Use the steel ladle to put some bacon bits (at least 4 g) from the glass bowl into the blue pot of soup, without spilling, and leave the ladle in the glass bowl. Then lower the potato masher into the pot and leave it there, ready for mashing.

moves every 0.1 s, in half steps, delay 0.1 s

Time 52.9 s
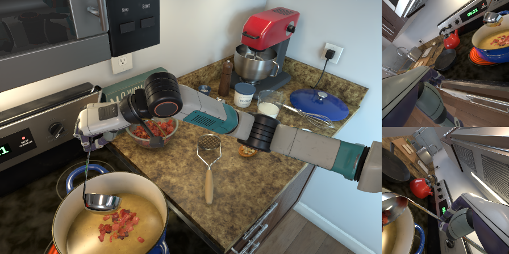C539 R449608364459588522412468466000t516540622i521552620m502551622r488551617l473550606e554616392 L508618258500600500600500500093t515510622i521397619m504395623r487394619l472398598e562601186

R508482497534508499500t505532481m503491495r500499500l498499500
R508484497534508499500i499483492l500499500
R509484496536508498500t505531481i499479490m501490495l496499500
R510482497537508499500e493478490
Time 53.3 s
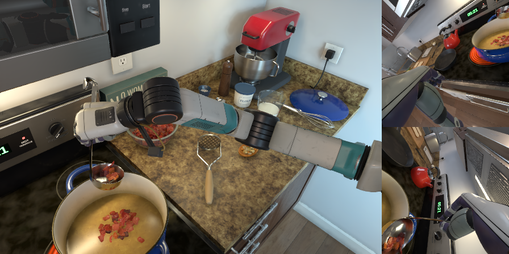C539 R451604364463578550409480464000t514543621i521553621m504548621r488551617l471549606e551610388 L508618258500600500600500500093t515510622i521397619m504395623r487394619l472398598e561601186

R512484499537510499500t504532481l502499500e493478490
R508486501534510499500t506531482m502491495
R505488504533510497500
R509490521532512499500t507531482m502490495l496500500
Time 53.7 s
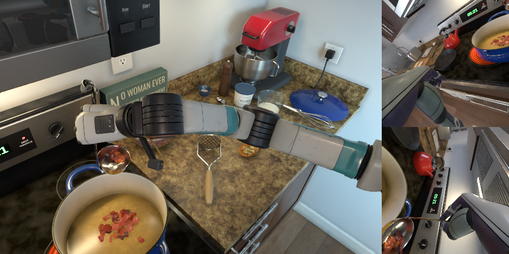C539 R453601365467562572406490466000t514543621i521553621m505547621r488551617l473549606e549606386 L508618258500600500600500500093t515510622i521397619m504395623r487394619l472398598e561602186

R513492543527514499500t504532481m501491495l500499500
R513498570519518498500
R515500589514520499500t505531481m501489493l502499500
R518500600514522499500m502490494
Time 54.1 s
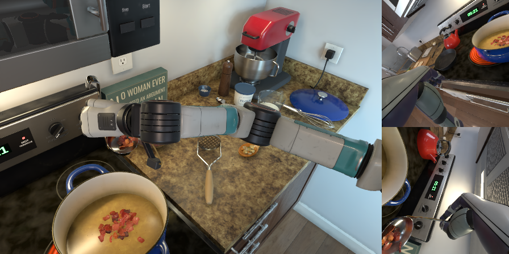C539 R455600377476551583403495475000t514543621i521553621m503547621r488550617l472548606e550605387 L508618258500600500600500500093t515510622i521397619m504395623r487394619l472398598e561602186

R517502602513522500500
R517504602510522500500e520494530
R517508602508522501500t504532481m500491495
R517510602507524502500
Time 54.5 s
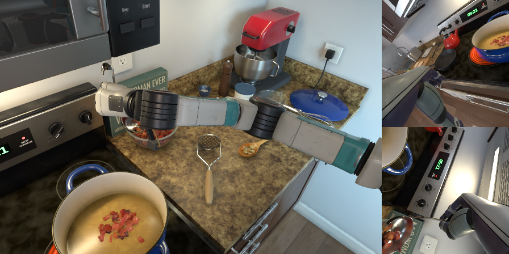C539 R459600399491543590400496491000t515543621i521553621m505547622r488551617l473548606e555605394 L508618258500600500600500500093t515510622i521397619m504395623r487394619l472398598e561601186

R518520600502524503500
R518522600498524504500
R518522600498524504500
R519524601499522506500
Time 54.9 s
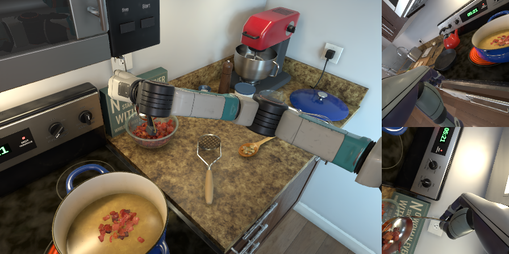C539 R463605422506543590401494510000t515543621i521554621m505547622r488551617l473548606e559607399 L508618258500600500600500500093t515510622i521397619m504395623r487394619l472398598e561601186

R519526598498522507500e514502515
R519524598496524505500e508496507
R518524594496524505500
R519528581494524509500
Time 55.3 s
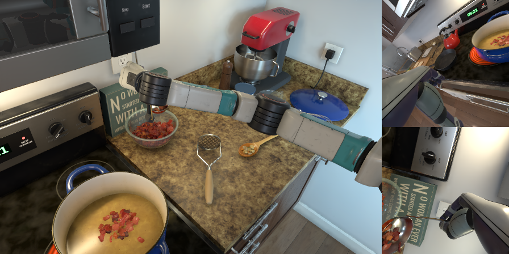C539 R467611444520545587404490528000t515543621i521554621m505547622r488551617l473548606e561607402 L508618258500600500600500500093t515510622i521397619m504395623r487394619l472398598e561602186

R519532568491524512500
R520536550488524514500
R521538534485522516500
R520536523485520516500
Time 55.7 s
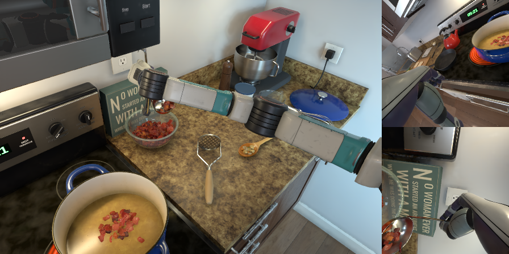C539 R472619457531554578412485546000t514543621i521554621m505547622r488551617l473548606e559608400 L508618258500600500600500500093t515510622i521397619m504395623r487394619l472398598e561601186

R520534517486518515500t506531482m501488493l496501500 L503498500
R512528513488514511500
R508518511492508506500
R505506504497504502500t505531481l502499500
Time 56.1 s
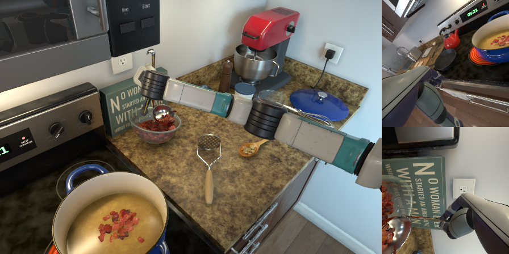C539 R475626460534565568420481557000t515543621i521553621m504546621r488551617l470550606e559609399 L508618258500600500600500500093t515510622i521397619m504395623r487394619l472398598e562602186

R504498502
hold
hold
R500498497
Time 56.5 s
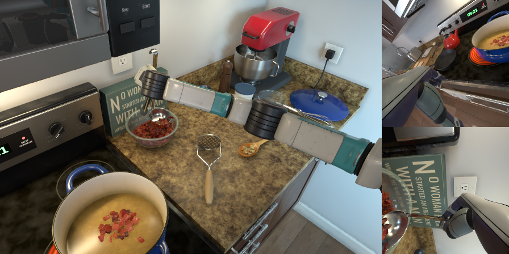C539 R475626461534565567421481558000t515544621i521553621m504545621r488551617l472548606e559610399 L508618258500600500600500500093t515510622i521397619m504395623r487394619l472398598e561602186

hold
hold
hold
hold
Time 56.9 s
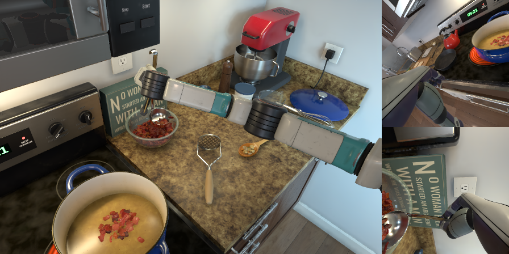C539 R475626460534565568421481558000t515544621i521553621m504545621r488551617l473548606e559610399 L508618258500600500600500500093t515510622i521397619m504395623r487394619l472398598e561602186

hold
hold
hold
R498500494498502504500
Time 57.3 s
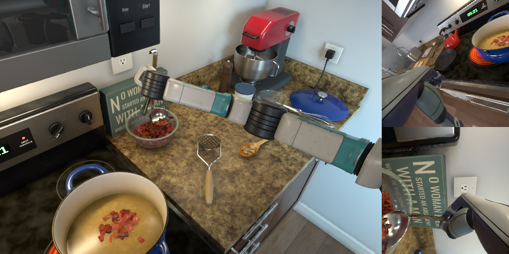C539 R475626460534565568421481558000t515544621i521553621m504545621r488551617l473548606e559610399 L508618258500600500600500500093t515510622i521397619m504395623r487394619l472398598e561602186

R495506486495504506500
R491512479492508509500
R492514473488512511500
R500514480485516516500
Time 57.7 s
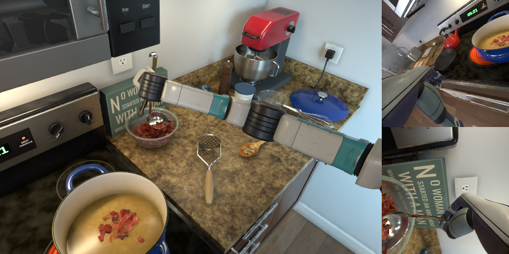C539 R474629456534571561426480564000t515544621i521553621m504545621r488551617l473548606e557610396 L508618258500600500600500500093t515510622i521397619m504395623r487394619l472398598e561602186

R512512496483520520500
R523510510481522522500
R530508517480520520500
R535510519480516523500
